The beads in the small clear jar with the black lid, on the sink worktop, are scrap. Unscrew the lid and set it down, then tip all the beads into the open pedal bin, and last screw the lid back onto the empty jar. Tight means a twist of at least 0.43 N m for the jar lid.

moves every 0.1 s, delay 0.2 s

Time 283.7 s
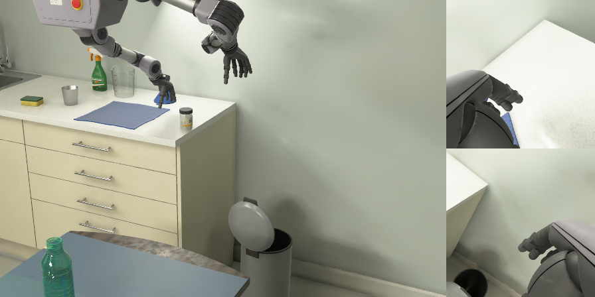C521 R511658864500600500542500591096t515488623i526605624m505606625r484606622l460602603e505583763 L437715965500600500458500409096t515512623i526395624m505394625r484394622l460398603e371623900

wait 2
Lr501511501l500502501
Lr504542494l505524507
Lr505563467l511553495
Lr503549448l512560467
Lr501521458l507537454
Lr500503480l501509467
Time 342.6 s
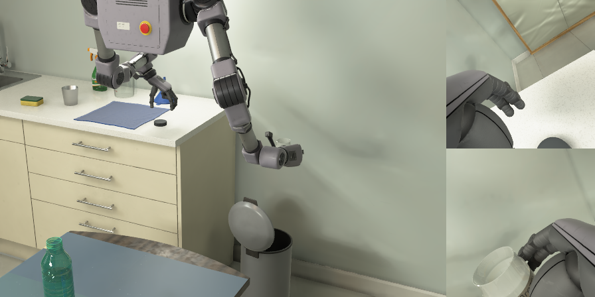C521 R561714807483540590597493522049t514513624i523578626m505577626r488543556l472540551e507635727 L434712940500600500404500526082t515502624i525405625m505405625r489460566l473462560e391659873

R499520559497505496500
R497514558498504497500
R493510559498502498500
R491507560
R489503561499499500500
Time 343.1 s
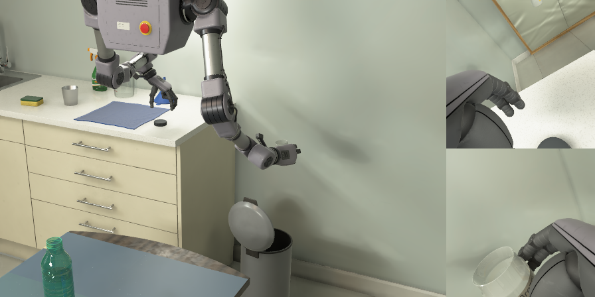C521 R562725838500544590598482509049t513513624i523578626m505577626r488543556l472540551e498655750 L434712940500600500404500526082t515502624i525405625m505405625r489460566l473462560e391660873

R488500559500498500500
R485498557500496500500
R482500550498494502500
R475509535495489507500
R469518519492485511500
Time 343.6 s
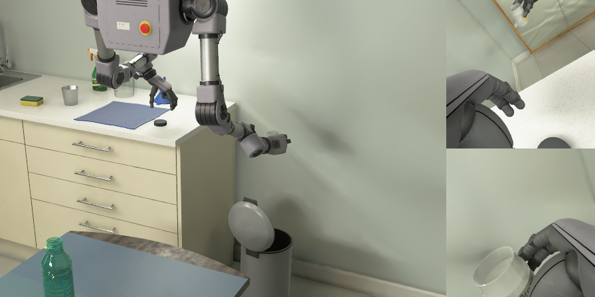C521 R555727870498545589598482512049t513513624i523578626m505577626r488543556l472540551e492664772 L434712940500600500404500526082t515502624i525405625m505405625r489460566l473462560e391660873

R464523507489483513500
R462521506489482513500
R460512516493481511500
R461500529497482508500
R460491538500481506500
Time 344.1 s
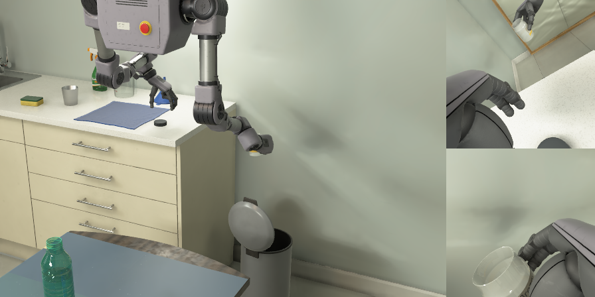C521 R536736881466554577592503538049t513513624i523578626m505577626r488543556l472540551e491665779 L434712940500600500404500526082t515502624i525405625m505405625r489460566l473462560e391659873

R459485541502481505500
R460480539503481504500
R460477537505481504500
R460473535506480503500
R460471533507480502500
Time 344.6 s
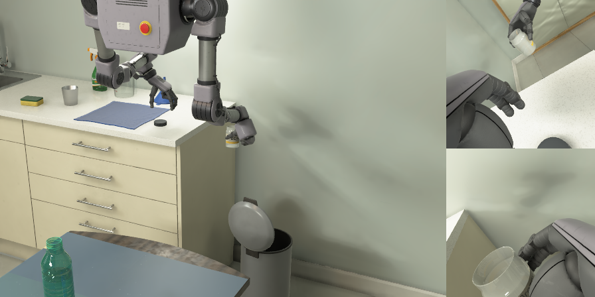C521 R512730900437549560573512567049t513513624i523578626m505577626r488543556l472540551e489666792 L434712940500600500404500526082t515502624i525405625m505405625r489460566l473462560e391659873

R459468531508479502500
R461468528509479502500
R467479523507480501500
R471491520505481501500
R475502517502482500500
